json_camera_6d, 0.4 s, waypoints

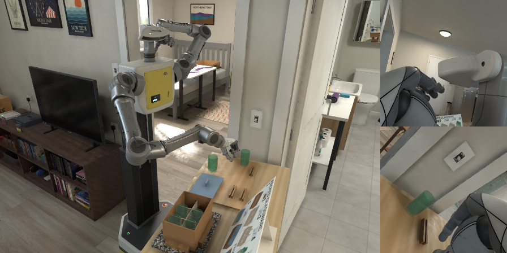R 225 164 1425, 35 85 38, 66 -52 55, 6, tips 16 35 134, 17 67 136, 7 47 80, -11 44 71. L -172 -464 1562, -22 79 -57, -75 24 61, 104, tips 9 10 133, 25 -112 135, 6 -113 135, -11 -113 131. Camera 904, 0 -91 -41
{"right": {"position": [0.225, 0.164, 1.425], "rotation": [-0.668, -0.055, 0.743, 0.656, -0.516, 0.551], "gripper": 0.006, "thumb": [0.016, 0.035, 0.134], "index": [0.017, 0.067, 0.136], "middle": [0.007, 0.047, 0.080], "ring": [-0.011, 0.044, 0.071]}, "left": {"position": [-0.172, -0.464, 1.562], "rotation": [-0.620, -0.563, -0.546, -0.754, 0.236, 0.613], "gripper": 0.104, "thumb": [0.009, 0.010, 0.133], "index": [0.025, -0.112, 0.135], "middle": [0.006, -0.113, 0.135], "ring": [-0.011, -0.113, 0.131]}}

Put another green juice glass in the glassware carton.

{"right": {"position": [0.302, 0.121, 1.559], "rotation": [-0.536, -0.122, 0.835, 0.734, -0.557, 0.389], "gripper": 0.006, "thumb": [0.016, 0.035, 0.134], "index": [0.017, 0.067, 0.135], "middle": [0.007, 0.047, 0.080], "ring": [-0.011, 0.044, 0.071]}, "left": {"position": [-0.172, -0.464, 1.562], "rotation": [-0.620, -0.563, -0.546, -0.754, 0.236, 0.613], "gripper": 0.104, "thumb": [0.009, 0.010, 0.133], "index": [0.025, -0.112, 0.135], "middle": [0.006, -0.113, 0.135], "ring": [-0.011, -0.113, 0.131]}}
